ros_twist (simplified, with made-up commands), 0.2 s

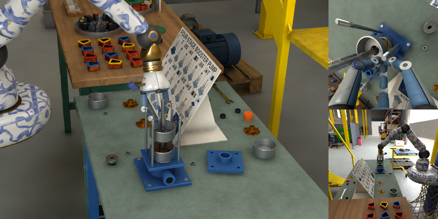R 530 -240 163, 3 -40 -92, 1 92 -40, 2, tips 0 -12 147, 6 5 145, -5 4 146. Base. Camera 133 -1607 958, 25 85 -47, 96 -28 2

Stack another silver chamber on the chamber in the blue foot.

twist: {linear: {x: 0.002, y: 0.000, z: -0.087}, angular: {x: 0.05, y: -0.03, z: 0.00}}
gripper: {position: 0.000}
thumb: {thumb_x: 0.000, thumb_y: 0.000, thumb_z: 0.000}
index: {index_x: 0.000, index_y: 0.000, index_z: 0.000}
middle: {middle_x: 0.000, middle_y: 0.000, middle_z: 0.000}
cmd_vel: {linear: {x: 0.000, y: 0.000}, angular: {z: 0.00}}
